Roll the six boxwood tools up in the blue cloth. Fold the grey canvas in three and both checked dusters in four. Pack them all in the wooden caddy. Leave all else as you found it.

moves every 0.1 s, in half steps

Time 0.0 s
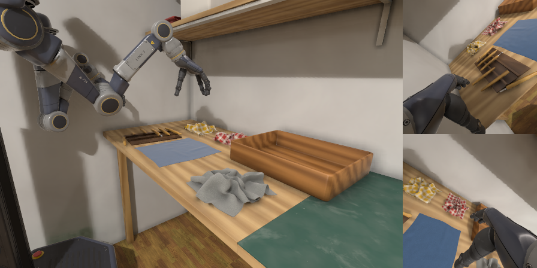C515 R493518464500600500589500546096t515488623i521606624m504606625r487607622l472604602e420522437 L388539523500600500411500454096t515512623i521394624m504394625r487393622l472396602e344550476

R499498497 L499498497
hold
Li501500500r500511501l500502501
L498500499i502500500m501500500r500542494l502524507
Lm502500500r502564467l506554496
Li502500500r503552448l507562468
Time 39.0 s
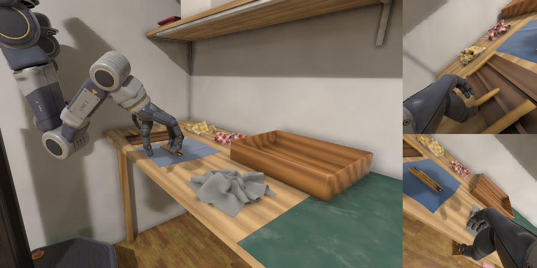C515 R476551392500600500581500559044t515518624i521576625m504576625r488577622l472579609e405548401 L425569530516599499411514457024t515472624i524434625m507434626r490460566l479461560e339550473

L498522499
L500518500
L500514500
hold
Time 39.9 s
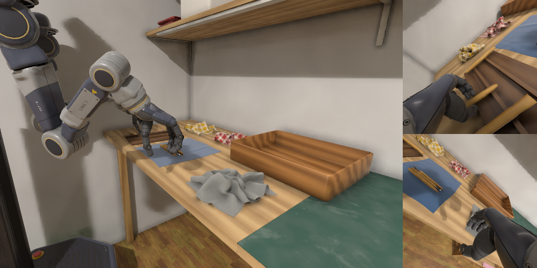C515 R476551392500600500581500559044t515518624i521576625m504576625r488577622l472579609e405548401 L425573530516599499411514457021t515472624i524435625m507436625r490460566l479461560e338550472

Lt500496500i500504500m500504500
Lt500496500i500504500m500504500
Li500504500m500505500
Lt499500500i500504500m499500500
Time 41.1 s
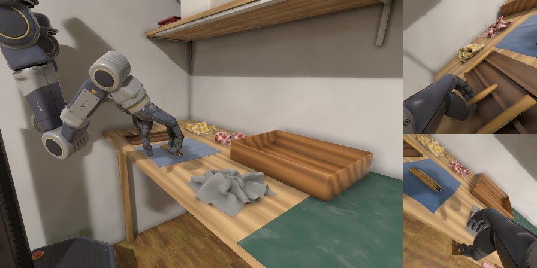C515 R476551392500600500581500559044t515518624i521576625m504576625r488577622l472579609e405548401 L425573530516599499411514457010t515467624i524442625m506443626r490460562l479460556e338550472

Lr500500497l501499498
Lr500499497l500500498
hold
L498492499t501486496r500499497l500500498
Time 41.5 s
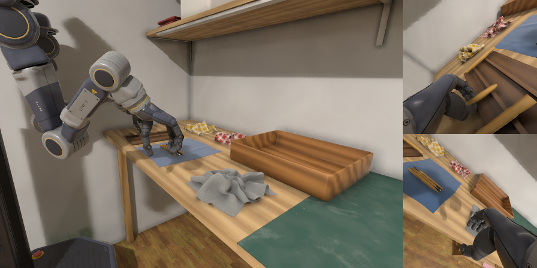C515 R476551392500600500581500559044t515518624i521576625m504576625r488577622l472579609e405548401 L425573530516599499411514457010t515467624i523442625m506442626r490459559l479460554e338550472

L498480499502500501500
L500470500502498501500
L498466499502498501500r500499499l500499499
L500470496502498501500
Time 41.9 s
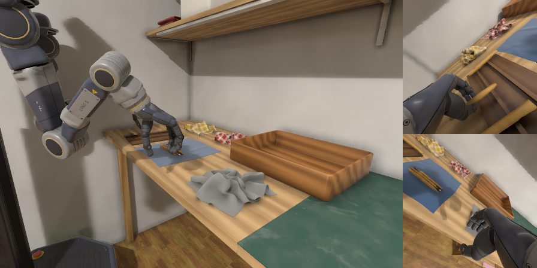C515 R476551392500600500581500559044t515518624i521576625m504576625r488577622l472579609e405548401 L425568530515599501411514456010t515467624i523442625m506443626r490459557l478459552e340550474

L503476493502496501500
L515480478504496502500r500499499l500499499
L526482461504496502500
L539482443504496502500
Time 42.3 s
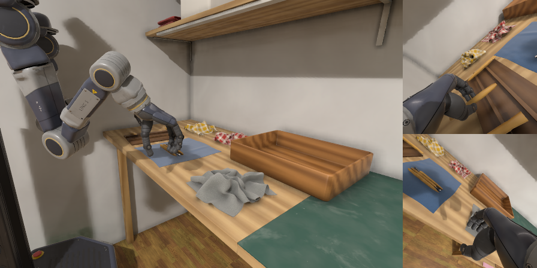C515 R476551392500600500581500559044t515518624i521576625m504576625r488577622l472579609e405548401 L430563524514599503413514453010t515467624i523442625m506443626r490457556l478458551e340550475

L550484429504494502500
L557486419502494501500
L560488413502494501500
L561490412502494501500
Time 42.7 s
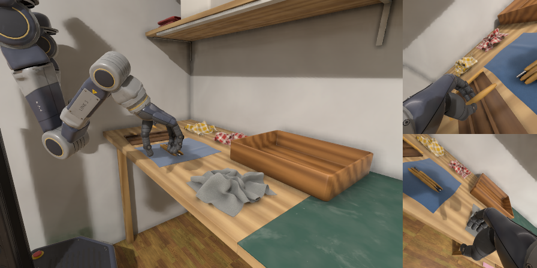C515 R476551392500600500581500558044t515518624i521576625m504576625r488577622l472579609e405548401 L443560506512599506415514450010t515467624i523442625m506443626r490457556l478458551e344550480

L559492415502496501500
L553494423
L549496431500498500500
L545500435
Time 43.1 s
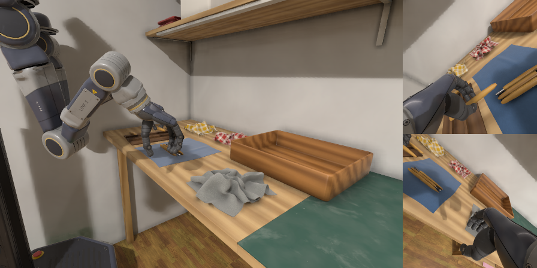C515 R476551392500600500581500558044t515518624i521576625m504576625r488577622l472579609e405548401 L455559490512599507416514448010t515467624i523442625m506443626r490457556l478458551e356549484

L545504435498498499500e554488513
L546508433498498499500
L545510435501498498500m500508496
L543514439
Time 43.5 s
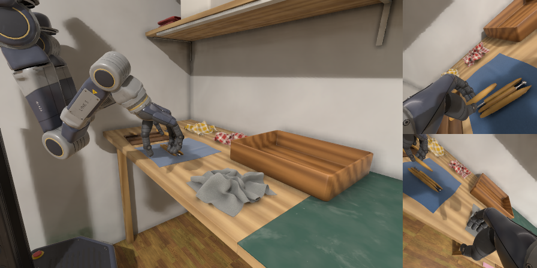C515 R476552392500600500581500558044t515518624i521576625m504576625r488577622l472579609e405548401 L465562475512599508417514447010t515467624i523442625m506443625r490457556l478458551e368546485

L540514441
L533514450498498499500
L526516459
L518516473
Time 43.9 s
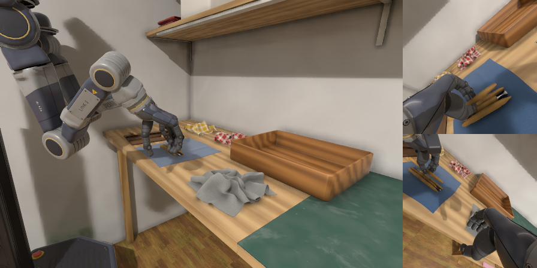C515 R476552392500600500581500558044t515518624i521576625m504576625r488577622l472579609e405548401 L472565466512599508417514446010t515467624i523442625m506443625r490457556l478458551e377543483

L510514485
L503516495
L498518499
L497518501
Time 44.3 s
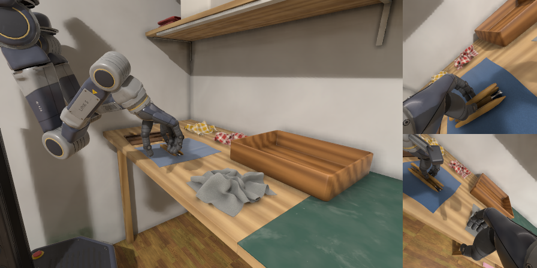C515 R476552392500600500581500559044t515518624i521576625m504576625r488577622l472579609e405548401 L474570464512599507417514446010t515467624i523442625m506443625r490457556l478458551e378543482

L499514502
hold
hold
hold
L497502501
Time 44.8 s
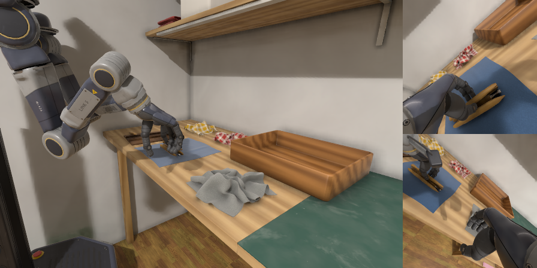C515 R476552392500600500581500559044t515518624i521576625m504576625r488577622l472579609e405548401 L474571464512599507417514446010t515467624i523442625m506443625r490457556l478458551e377543482

L497506501
hold
L498502499
L498500499
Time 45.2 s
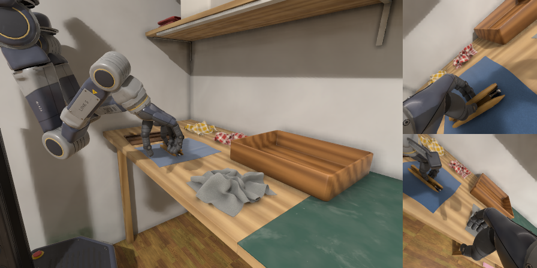C515 R476552392500600500581500559044t515518624i521576625m504576625r488577622l472579609e405548401 L474572464512599507417514446010t515467624i523442625m506443625r490457556l478458551e377543482

hold
hold
hold
Lt500489497i500504499m500507497
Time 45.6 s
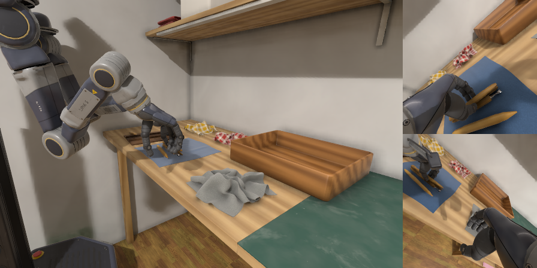C515 R476552392500600500581500559044t515518624i521576625m504576625r488577622l472579609e405548401 L474572464512599507417514446010t516467624i523442625m506443625r490457556l478458551e377543482

Lt500496499i500502499m500503499
Lt500501500i500499500m500499500
Lt500502500i500498500m500498500
Lt500503500i500496500m500497500
